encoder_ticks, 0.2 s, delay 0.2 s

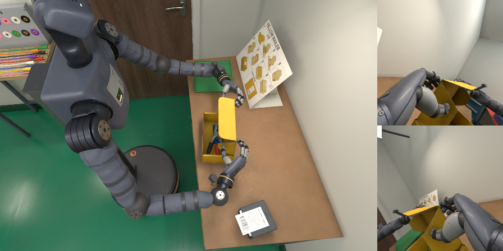R joints 13 30 -9 79 127 -55 -29, 549 -182 1044, -2 98 -20, 92 10 37, 52, tips 15 14 125, 21 80 125, 4 80 125, -13 81 122, -28 83 109. L joints 35 15 -23 55 121 -68 -32, 586 39 1042, -35 -91 -19, -84 40 -37, 51, tips 15 -14 124, 21 -80 125, 4 -80 125, -13 -81 122, -27 -83 109. Torso joints 829. Base. Camera 360 -575 1901, 2 51 -86, 99 -10 -4
2193,2392,1943,2950,3492,1420,1720,52,15,14,125,21,80,125,4,80,125,-13,81,122,-28,83,109,2446,2216,1784,2669,3429,1270,1685,51,15,-14,124,21,-80,125,4,-80,125,-13,-81,122,-27,-83,109,829,0,0,2048

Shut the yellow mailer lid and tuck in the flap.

2142,2332,2006,2952,3503,1352,1507,52,16,13,124,21,80,125,4,80,125,-13,81,121,-27,83,109,2393,2197,1836,2684,3446,1219,1484,52,15,-14,124,21,-80,125,4,-80,125,-13,-81,122,-27,-83,109,829,0,0,2048
